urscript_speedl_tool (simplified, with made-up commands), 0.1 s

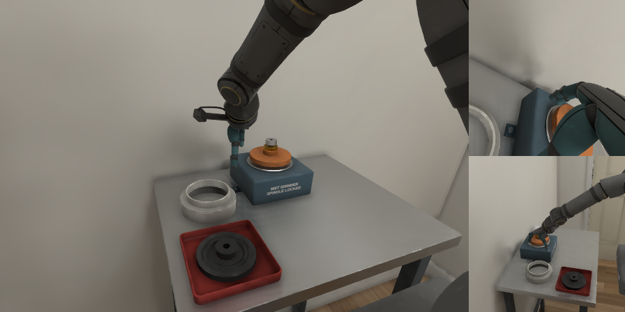R 9 253 577, 0 100 4, 9 -4 100, 81, tips 13 -17 100, 18 96 101, 3 99 100. Base. Camera 374, 1 41 91, 100 -2 0

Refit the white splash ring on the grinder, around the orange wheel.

speedl(in_tool([0.127, -0.126, 0.102, -0.02, 0.03, 0.17]), a=5)
rq_move(0)
set_thumb([0.002, -0.024, -0.019])
set_index([0.000, 0.016, -0.012])
set_middle([-0.001, 0.016, -0.012])
set_base([0.000, 0.000, 0.00])
